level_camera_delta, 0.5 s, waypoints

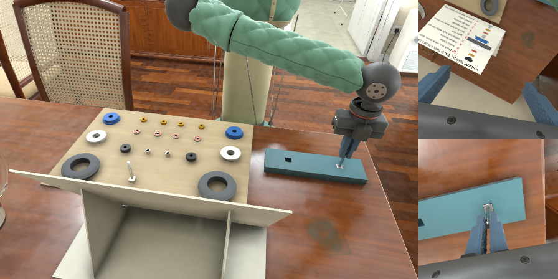R 370 504 558, -1 100 0, 99 1 -17, 7. L 235 66 465, -35 90 -27, 94 33 -12, 110. Camera 578, 1 64 77, 100 -1 0

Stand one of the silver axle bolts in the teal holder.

R500500500500500500517 L500500500
